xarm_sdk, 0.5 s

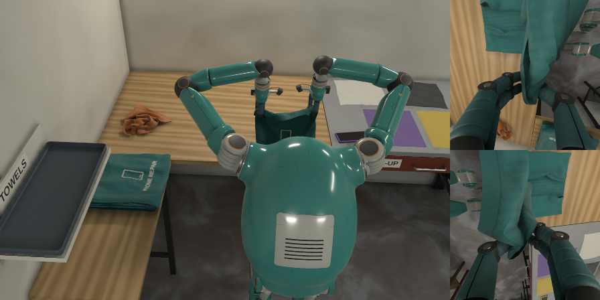R 399 -78 1064, 19 0 -98, 98 1 19, 0, tips 0 -9 146, 12 5 147, -12 5 147. L 408 136 1042, 20 0 -98, -98 -1 -20, 2, tips 0 11 146, 12 -8 147, -12 -8 147. Base. Camera -1113 204 2074, 77 4 -63, 5 -100 0
right.set_servo_cartesian([398.6, -78.4, 1063.6, 169.2, -0.2, 90.4])
right.set_gripper_position(0)
right.move_thumb(0.0, -9.1, 146.4)
right.move_index(11.5, 4.9, 146.7)
right.move_middle(-11.5, 4.5, 147.0)
left.set_servo_cartesian([408.0, 135.9, 1041.5, -168.3, 0.1, -89.6])
left.set_gripper_position(14)
left.move_thumb(0.0, 11.1, 145.8)
left.move_index(11.5, -8.2, 146.6)
left.move_middle(-11.5, -7.8, 147.2)
base.move(0.0, 0.0, 0.0)

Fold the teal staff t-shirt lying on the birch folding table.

right.set_servo_cartesian([387.0, -76.6, 1031.9, 170.9, 0.0, 90.2])
right.move_thumb(0.0, 19.2, 129.8)
right.move_index(11.5, -15.3, 135.6)
right.move_middle(-11.5, -17.2, 135.0)
left.set_servo_cartesian([396.2, 138.1, 1010.3, -170.2, -0.2, -89.6])
left.set_gripper_position(0)
left.move_thumb(0.0, -14.3, 131.4)
left.move_index(11.5, 12.7, 136.1)
left.move_middle(-11.5, 14.0, 136.3)
